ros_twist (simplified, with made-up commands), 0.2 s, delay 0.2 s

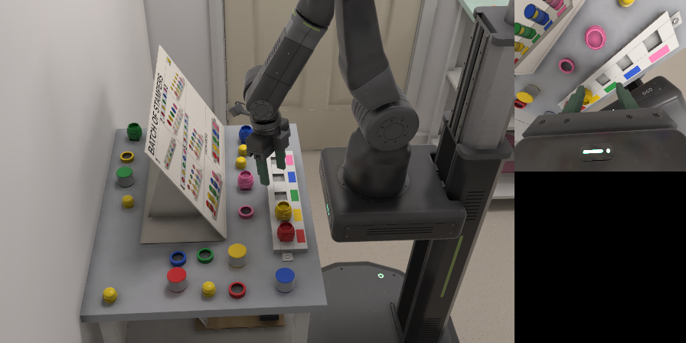R 297 -8 87, -12 10 -99, -60 -80 0, 58. Base. Camera 385 1047 1013, -4 -75 -66, -100 5 0

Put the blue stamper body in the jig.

twist: {linear: {x: 0.060, y: -0.264, z: 0.008}, angular: {x: -0.03, y: -0.06, z: -0.27}}
gripper: {position: 0.058}
cmd_vel: {linear: {x: 0.000, y: 0.000}, angular: {z: 0.00}}
